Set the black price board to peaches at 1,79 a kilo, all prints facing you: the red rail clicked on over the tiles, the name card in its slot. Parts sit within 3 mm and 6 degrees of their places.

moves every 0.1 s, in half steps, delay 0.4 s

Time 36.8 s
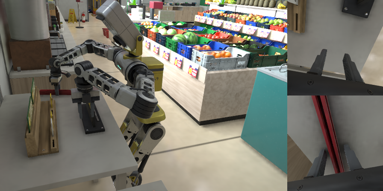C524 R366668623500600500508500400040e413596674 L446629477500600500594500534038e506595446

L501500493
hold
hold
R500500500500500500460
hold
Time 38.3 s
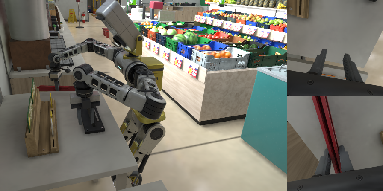C524 R366658623500600500508500400020e414594675 L448628466500600500594500534038e514596447

R556462437507532498500
R561484431508534499500
R562496429508536496500
R564500431508536496500
R565500429508534496500e474476446
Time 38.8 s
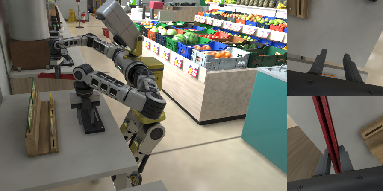C524 R373635614500600504493504400020e414585673 L448628466500600500594500534038e513596447

R565500429507536495500e475474439
R564500431507536495500
R564502431507536495500
R563502428506536492500
R563500428506536492500
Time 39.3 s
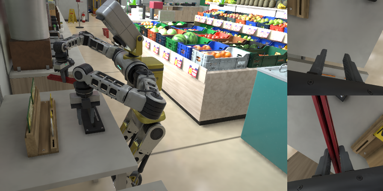C524 R391634595505599511462512408020e407579660 L448628466500600500594500534038e513596447

R565498429505536494500e491482428
R566500427505536494500e495482429
R565500426503534493500e498486429
R563500428503534493500
R563498428503536493500
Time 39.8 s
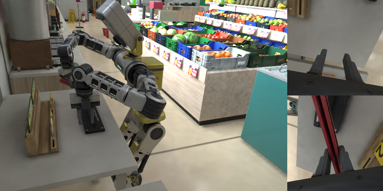C524 R408635575515598515434521428020e401575641 L448628466500600500594500534038e514596447

R566500427502536491500
R556506437502530491500
R539516455502522494500
R524522473500514497500
R509518489
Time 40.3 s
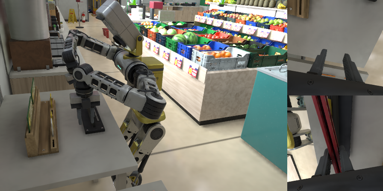C524 R426634555526596512416529454020e401571621 L448628466500600500594500534038e513596447

R501512498
hold
hold
hold
R498506499
